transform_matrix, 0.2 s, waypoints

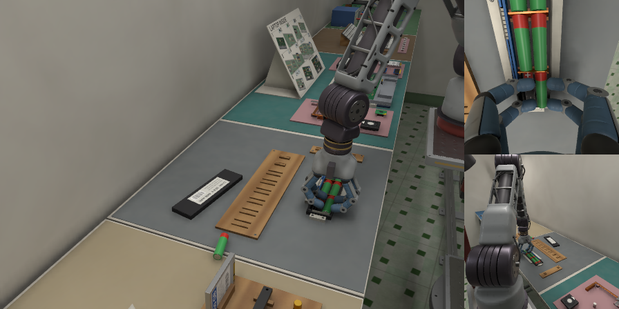R 573 426 14, 1 1 -100, -100 1 -1, 16, tips 19 -17 130, 18 15 131, -18 15 131, -18 -16 131. Base. Camera 459 1222 583, 36 -80 -49, -91 -41 0
matrix: -0.007 -1.000 0.005 0.573 -1.000 0.007 0.008 0.426 -0.008 -0.005 -1.000 0.014; gripper: 0.016; thumb: 0.019 -0.017 0.130; index: 0.018 0.015 0.131; middle: -0.018 0.015 0.131; ring: -0.018 -0.016 0.131
base: 0.000 0.000 0.000

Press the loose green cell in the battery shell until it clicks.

gripper: 0.019; thumb: 0.019 -0.018 0.130; index: 0.018 0.017 0.131; middle: -0.018 0.017 0.130; ring: -0.018 -0.017 0.131
